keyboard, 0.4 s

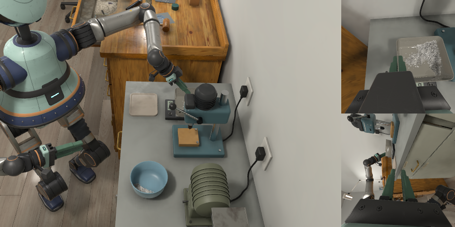R -274 1019 731, 80 22 56, -17 98 -13, 16. L 141 1012 1043, 64 77 0, 5 -4 -100, 3. Camera 1075, 5 74 67, 100 -7 0

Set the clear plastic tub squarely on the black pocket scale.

L> f10 s1 x2
